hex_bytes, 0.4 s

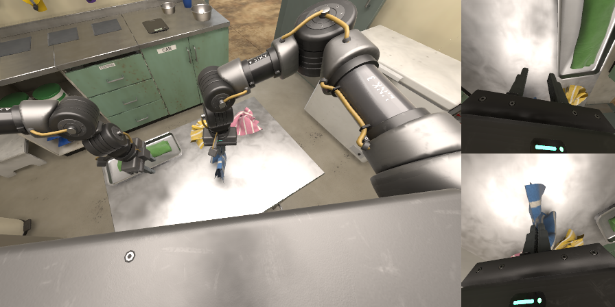R -32 543 322, 0 100 0, -100 0 -4, 4. L -300 566 271, 16 98 11, -14 -8 99, 40. Base. Head -7 60. Camera 1538, 1 87 50, 100 -1 0

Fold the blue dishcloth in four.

82063F76E7FF7FA7AAF7C800800800800800800A25800800800800800
